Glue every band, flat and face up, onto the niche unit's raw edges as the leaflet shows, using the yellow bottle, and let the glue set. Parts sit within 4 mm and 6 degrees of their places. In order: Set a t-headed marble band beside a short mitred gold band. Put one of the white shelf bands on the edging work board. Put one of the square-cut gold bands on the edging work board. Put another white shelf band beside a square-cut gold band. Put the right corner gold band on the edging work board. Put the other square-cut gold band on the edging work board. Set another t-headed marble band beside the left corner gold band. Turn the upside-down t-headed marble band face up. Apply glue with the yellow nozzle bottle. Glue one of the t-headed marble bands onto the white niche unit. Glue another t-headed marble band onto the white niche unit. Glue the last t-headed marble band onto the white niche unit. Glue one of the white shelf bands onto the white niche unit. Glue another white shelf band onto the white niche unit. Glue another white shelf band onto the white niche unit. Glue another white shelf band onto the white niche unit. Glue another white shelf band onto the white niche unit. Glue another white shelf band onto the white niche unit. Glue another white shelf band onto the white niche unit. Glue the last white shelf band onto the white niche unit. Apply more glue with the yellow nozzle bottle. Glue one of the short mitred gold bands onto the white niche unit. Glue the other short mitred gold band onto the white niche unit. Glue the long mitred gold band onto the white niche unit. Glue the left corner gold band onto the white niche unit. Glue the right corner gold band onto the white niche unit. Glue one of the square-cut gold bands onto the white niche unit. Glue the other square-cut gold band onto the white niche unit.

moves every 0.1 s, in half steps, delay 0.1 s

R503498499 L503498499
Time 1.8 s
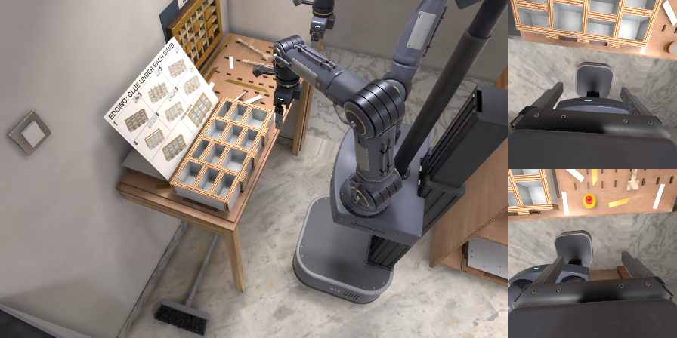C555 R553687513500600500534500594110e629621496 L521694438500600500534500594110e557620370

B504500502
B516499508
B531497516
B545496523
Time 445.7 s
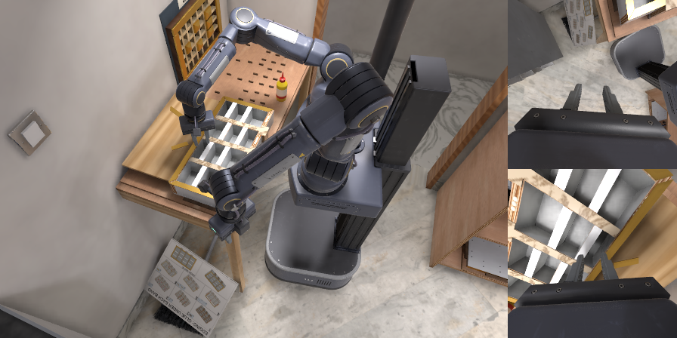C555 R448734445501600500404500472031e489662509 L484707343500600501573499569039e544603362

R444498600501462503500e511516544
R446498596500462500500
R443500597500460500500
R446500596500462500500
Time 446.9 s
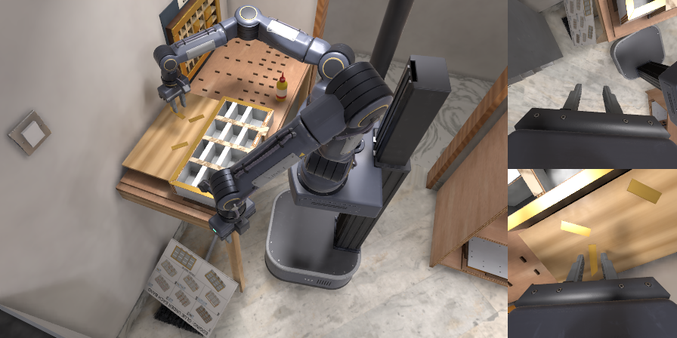C555 R424734485500600500434500425031e493668523 L484707343500600501573499569039e544602362

hold
hold
R503498499
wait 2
R502498501
hold
R502510501
R500532500
R501548503
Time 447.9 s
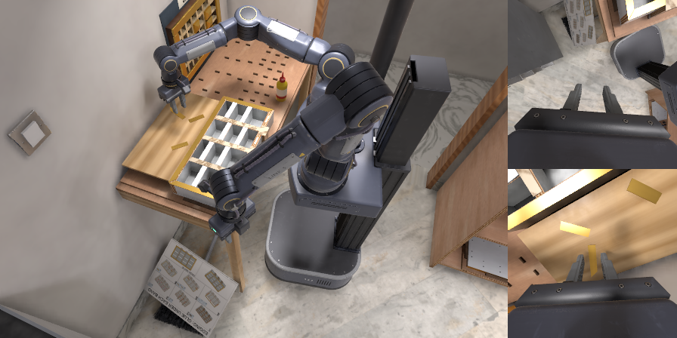C555 R424737485500600500434500425031e492670523 L484707343500600501573499569039e544602362

R501546503
R502534501
R502520501500502500500
R502510501
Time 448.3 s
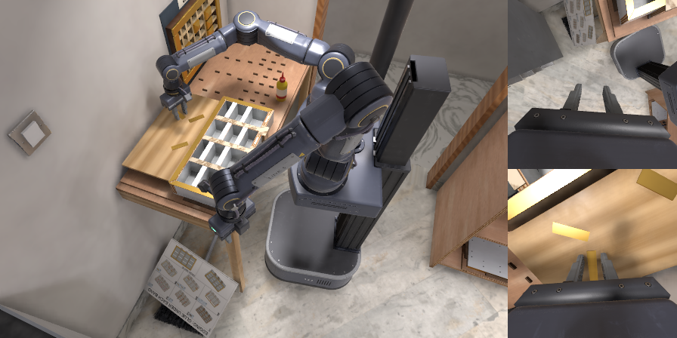C555 R424745485500600500433500426031e492673523 L484707343500600501573499569039e544602362

hold
R502500501500500500482
hold
hold
hold
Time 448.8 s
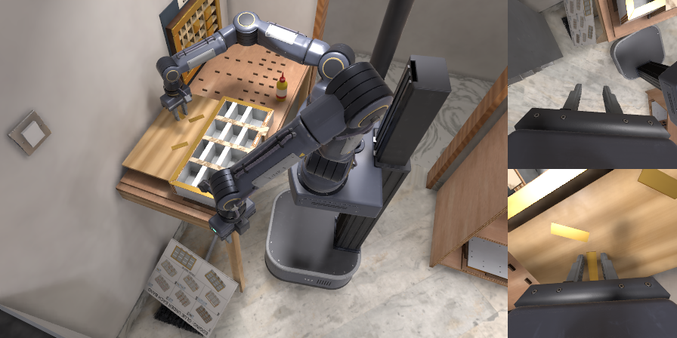C555 R424745485500600500433500426027e491674523 L484707343500600501573499569039e544602362

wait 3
R504500502500500500495
hold
hold
R506482501
R513462499500502500500e508484510
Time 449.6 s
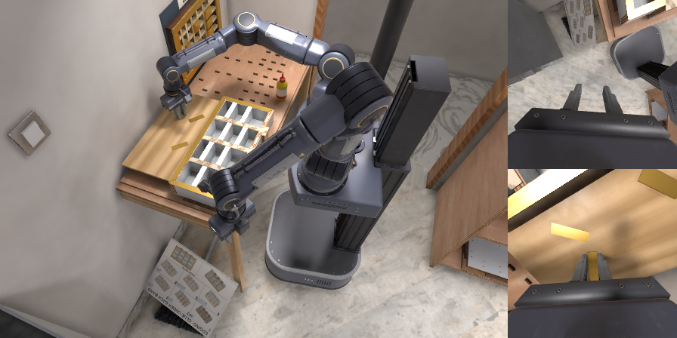C555 R424745485500600500433500426017e492674523 L484707343500600501573499569039e544602362

R533448495500512500500e516474523
R553448493500526500500
R571460488500534500500
R583476487500536500500
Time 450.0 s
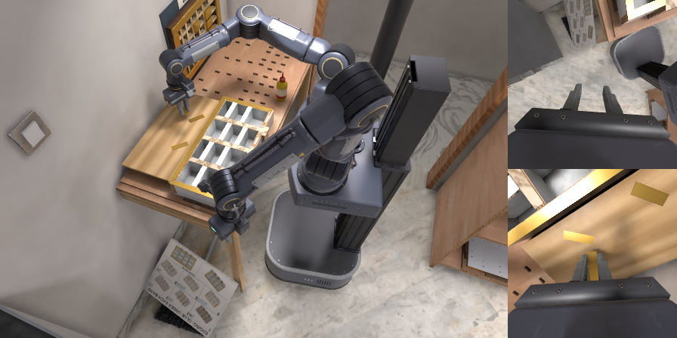C555 R430736484500600500426500432017e495668527 L484707343500600501573499569039e544602362

R589490488500536500500
R592496487498538499500e533474535
R592500487499538497500e532478532
R590500486499536497500e529476524
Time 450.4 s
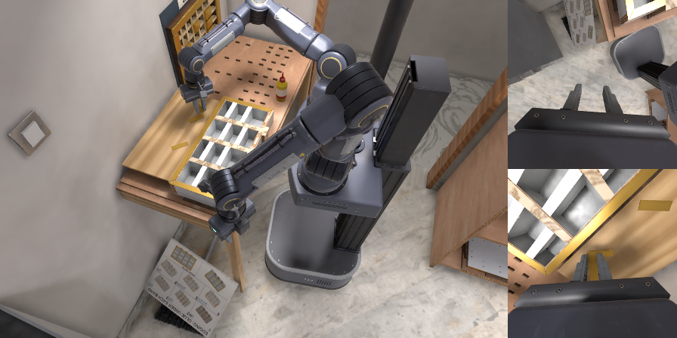C555 R450733481499600500410499457017e504659537 L484707343500600501573499569039e544602362

R588498485500536500500e529472519
R590498486500538500500
R589498488498536499500
R589500488498536499500
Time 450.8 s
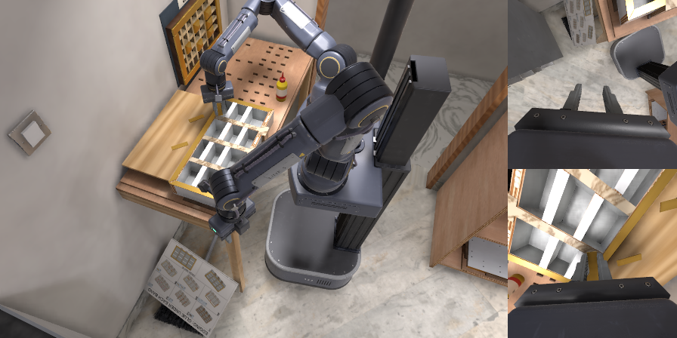C555 R468733478499600500402499482017e511652541 L484707343500600501573499569039e544602362

R590500486500538500500e525472507
R590498486501538498500e522474505
R590498486499538497500e522472501
R587502487498536499500e519470497
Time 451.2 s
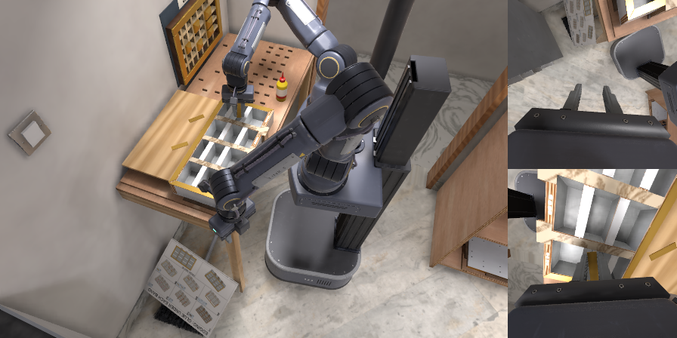C555 R484733475499600500400499506017e515647542 L484707343500600501573499569039e544603362

R587508487500536500500e511476494
R580512488500534500500
R561520490501524498500
R540526494500514500500
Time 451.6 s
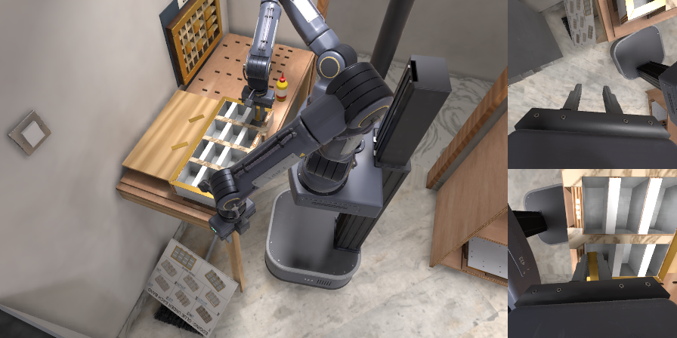C555 R504735472499600500406499533017e517641540 L484707343500600501573499569039e544602362

R520518496
R509506500498502499500
hold
hold
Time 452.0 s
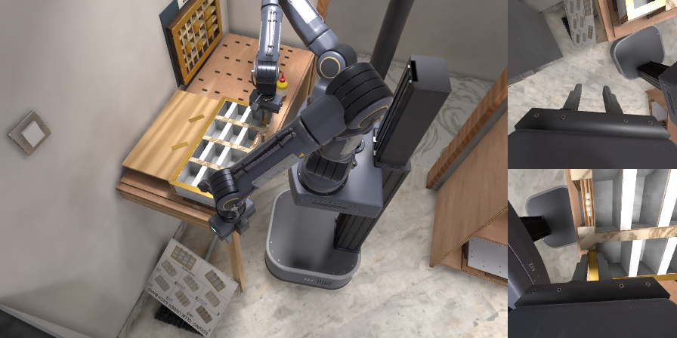C555 R507739471500600500407500537017e516642539 L484707343500600501573499569039e544602362

R498508499
R497516501
R500516500
R502510501500500500514
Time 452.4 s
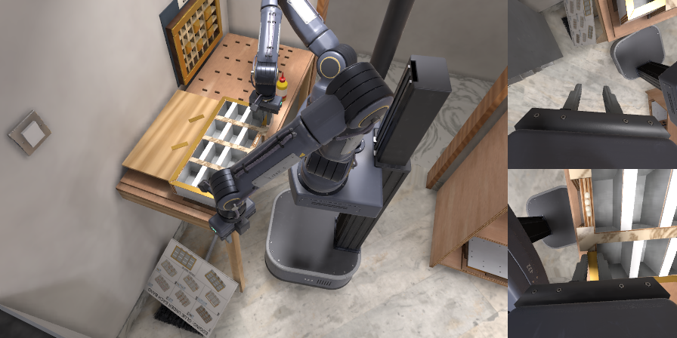C555 R507740471500600500407500537017e515643539 L484707343500600501573499569039e544602362

hold
hold
hold
hold
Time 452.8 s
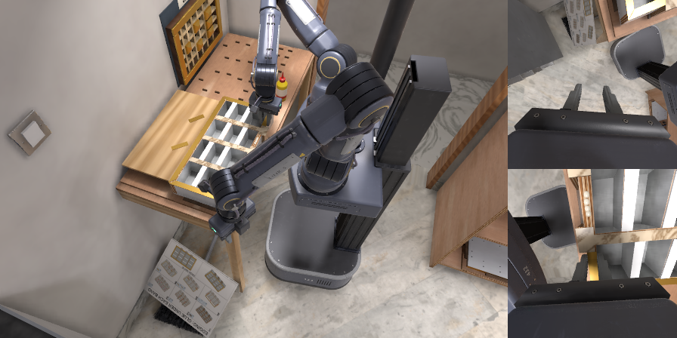C555 R507741471500600500407500537028e514644539 L484707343500600501573499569039e544603362

hold
hold
hold
R488476501500502500500
R472456505502508501500e522480505
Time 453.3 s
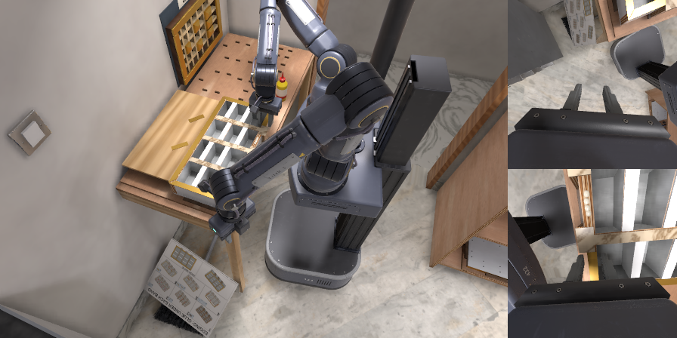C555 R506740471501600500407501538031e515643539 L484707343500600501573499569039e544603362

R440458510502518501500
R412472515500528500500
R393486518499532502500e489514500
R390494516499532502500e476524496
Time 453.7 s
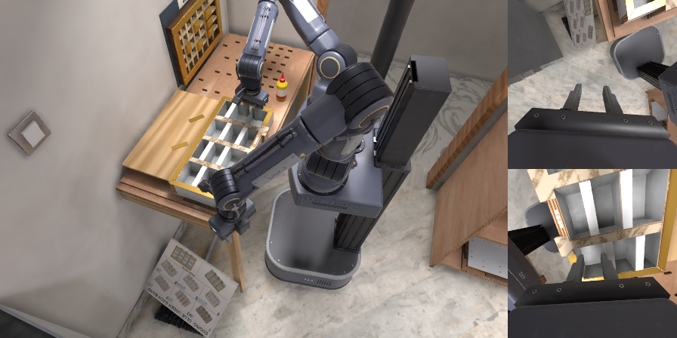C555 R492734474500600500414500551031e517641540 L484707343500600501573499569039e544603362

R390498516500534500500e468526488
R389500518500534500500e466526483
R389502518501534503500e463530479
R387500517501534503500e460530473
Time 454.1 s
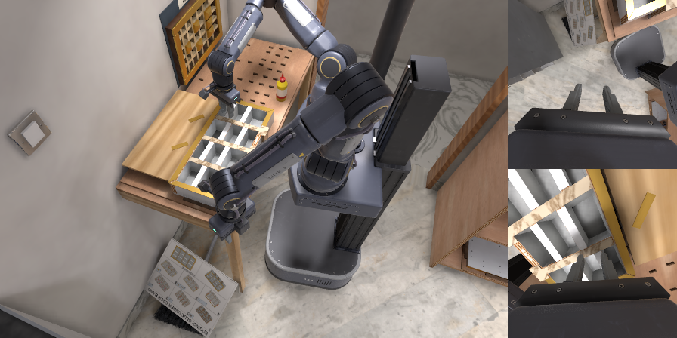C555 R468734477501600500429501570031e511647538 L484707343500600501573499569039e544603362

R391500517501532503500e459528468
R399500516499530502500e460530467
R417500513499524502500e466528469
R439500510502518501500e474524475
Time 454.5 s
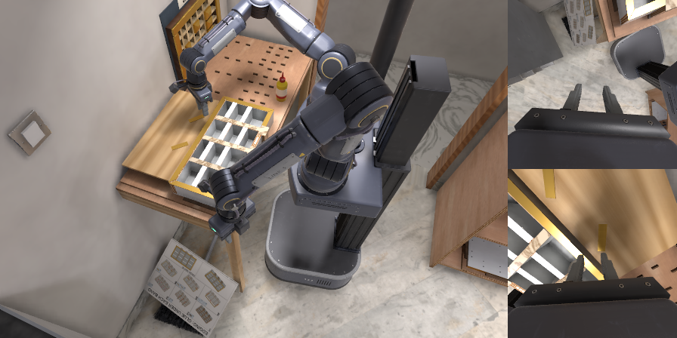C555 R445734481500600500447501585031e503653532 L484707343500600501573499569039e544603362

R467498505502510501500e484510482
R491498500e496502494
hold
R502498501499500502500
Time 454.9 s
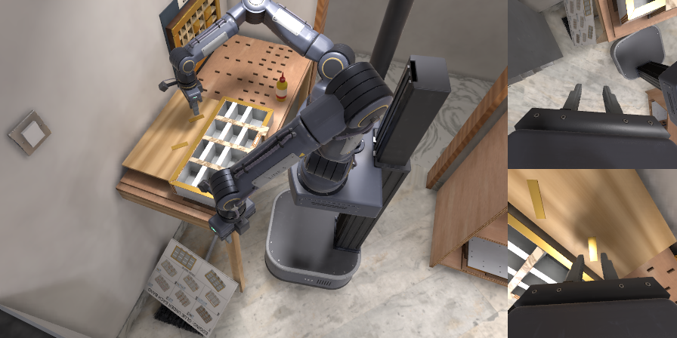C555 R439734482501600500452500588031e499656528 L484707343500600501573499569039e544603362

R502502501
R502522501
R503542503
R503548503
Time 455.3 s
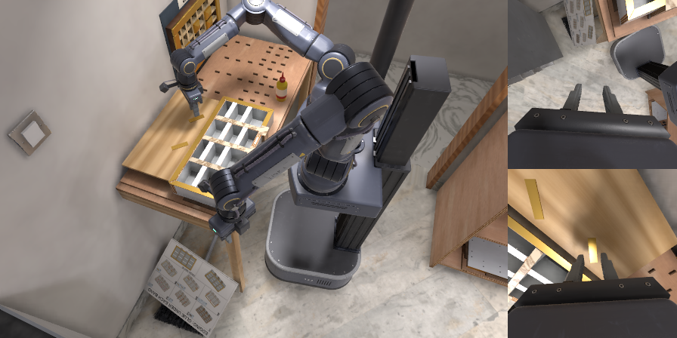C555 R439738482500600500452500588031e498658528 L484707343500600501573499569039e544603362

R502540501
R502526501
R502516501
R502506501
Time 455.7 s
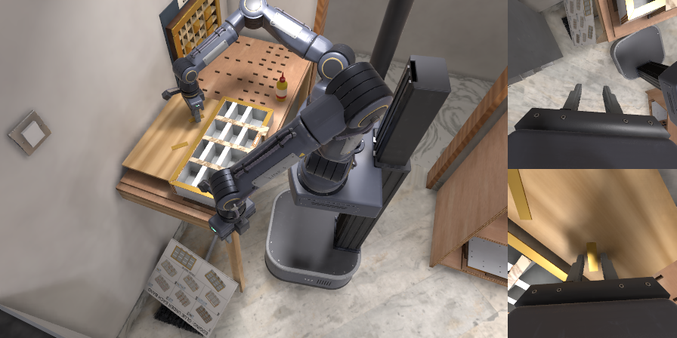C555 R439745482500600500452500588031e497661528 L484707343500600501573499569039e544603362

hold
R502500501
R502500501500500500482
hold
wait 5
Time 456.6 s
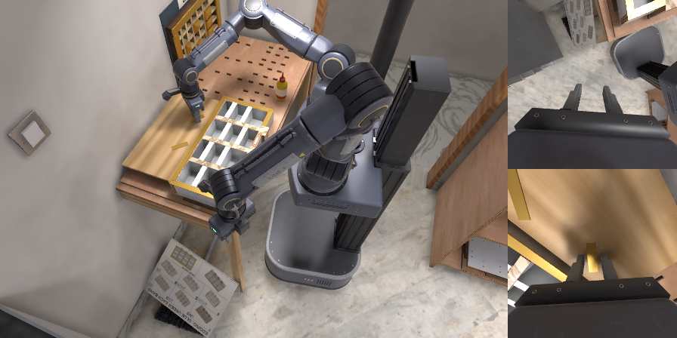C555 R439745482500600500452500588027e497661528 L484707343500600501573499569039e544603362

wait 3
R502500501500500500495
hold
hold
R505482498e503496503
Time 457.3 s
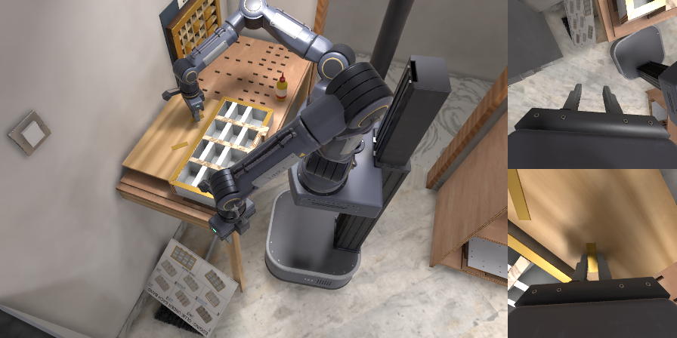C555 R439745482500600500452500588017e497661528 L484707343500600501573499569039e544603362

R510462493e505486502
R524448476500492500500
R540446455500482500500
R557460438500474500500
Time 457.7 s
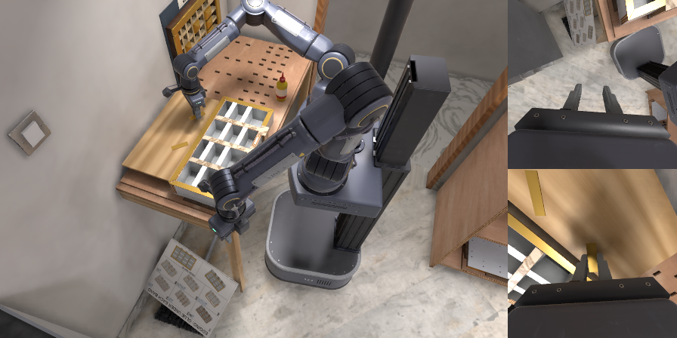C555 R442737479500600500449500586017e499658528 L484707343500600501573499569039e544603362

R565478429500472500500
R571490420500472500500e494488480
R571496420500472500500
R570500422500472500500
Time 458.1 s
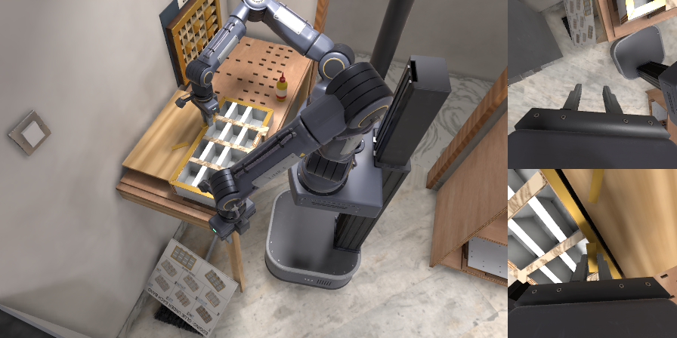C555 R455733463500600500433499574017e499652525 L484707343500600501573499569039e544603362

R571498420498472499500
R570498422498474499500e481498459
R570500422500474500500e479502453
R571502420500472500500e478502446
